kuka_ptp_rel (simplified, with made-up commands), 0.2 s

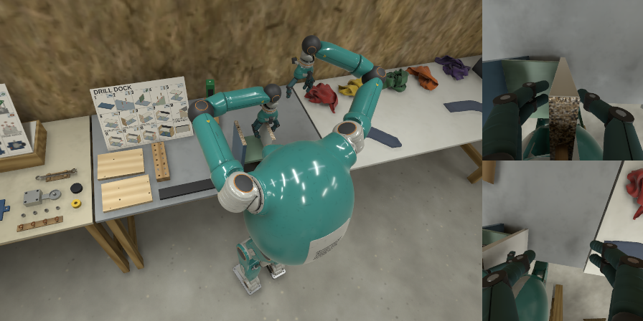R joints 80 82 -43 114 -73 108 -35, 377 -296 314, 0 0 -100, 0 -100 0, 84, tips 0 -51 146, 12 49 147, -12 50 147. L joints 104 20 -75 98 -83 87 -6, 326 -100 192, 0 0 -100, -27 -96 0, 42, tips 0 30 146, 12 -29 147, -12 -29 147. Torso joints 485. Base. Camera -362 525 1235, 47 -35 -81, -52 -85 7

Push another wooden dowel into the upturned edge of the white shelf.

R: PTP_REL {A1 0.05, A2 -0.02, A3 0.01, A4 -0.09, A5 -0.03, A6 0.04, A7 -0.06}
R: GRIP(84.1)
L: PTP_REL {A1 -0.73, A2 -0.20, A3 -0.76, A4 0.08, A5 -0.91, A6 -0.67, A7 0.03}
L: GRIP(41.9)
